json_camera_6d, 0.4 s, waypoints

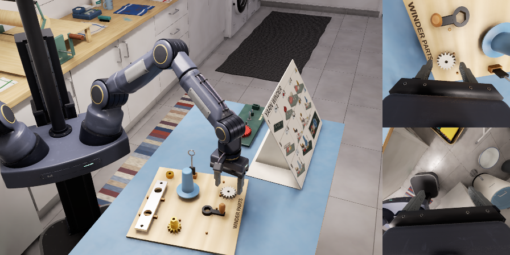R -747 112 942, 3 82 57, -91 26 -32, 110. L 121 188 1244, 4 82 57, -85 -27 45, 68. Base. Camera 1768, -4 -82 -57
{"right": {"position": [-0.747, 0.112, 0.942], "rotation": [0.414, 0.506, -0.757, -0.910, 0.261, -0.322], "gripper": 0.110}, "left": {"position": [0.121, 0.188, 1.244], "rotation": [-0.530, 0.496, -0.688, -0.847, -0.274, 0.455], "gripper": 0.068}, "base": [0.000, 0.000, 0.000]}

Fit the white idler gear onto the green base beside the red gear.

{"right": {"position": [-0.747, 0.112, 0.942], "rotation": [0.414, 0.505, -0.757, -0.910, 0.261, -0.322], "gripper": 0.110}, "left": {"position": [0.121, 0.205, 1.256], "rotation": [-0.530, 0.496, -0.688, -0.847, -0.275, 0.455], "gripper": 0.068}, "base": [0.000, 0.000, 0.000]}
